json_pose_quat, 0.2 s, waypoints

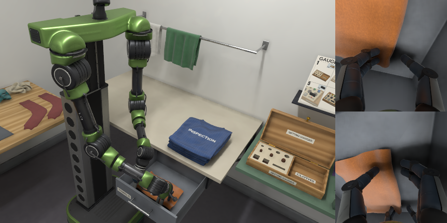R 492 -33 670, 0 9 -100, -12 -99 -9, 46, tips 0 -35 145, 12 28 146, -12 28 146. L 311 -32 670, -1 9 -100, 9 -99 -9, 45, tips 0 30 145, 12 -32 146, -12 -33 146. Base. Camera 929 -847 1854, -43 73 -53, 83 55 8
{"right": {"position": [0.492, -0.033, 0.670], "rotation": [0.043, -0.997, 0.061, 0.001], "gripper": 0.046, "thumb": [0.000, -0.035, 0.145], "index": [0.012, 0.028, 0.146], "middle": [-0.012, 0.028, 0.146]}, "left": {"position": [0.311, -0.032, 0.670], "rotation": [0.043, -0.998, -0.044, 0.002], "gripper": 0.045, "thumb": [0.000, 0.030, 0.145], "index": [0.012, -0.032, 0.146], "middle": [-0.012, -0.033, 0.146]}, "base": [0.000, 0.000, 0.000]}

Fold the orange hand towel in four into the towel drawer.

{"right": {"position": [0.491, -0.033, 0.671], "gripper": 0.043, "thumb": [0.000, -0.031, 0.146], "middle": [-0.012, 0.029, 0.146]}, "left": {"position": [0.311, -0.031, 0.672], "gripper": 0.043, "thumb": [0.000, 0.030, 0.146], "index": [0.012, -0.031, 0.146], "middle": [-0.012, -0.030, 0.146]}}
